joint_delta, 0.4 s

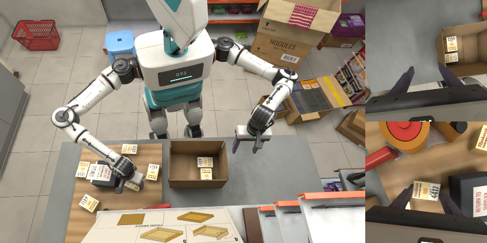R joints 84 62 -99 102 80 -75 81, 459 -339 32, 5 -4 -100, -63 -78 0, 79. L joints 90 40 -72 96 87 -102 39, 506 186 231, 13 -4 -99, -29 -96 0, 80. Torso joints 360. Base. Camera 733 -180 1124, -44 14 -89, 29 96 1

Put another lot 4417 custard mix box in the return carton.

R563511521518545433467498 L498500499501498502500500 T502 B500500500
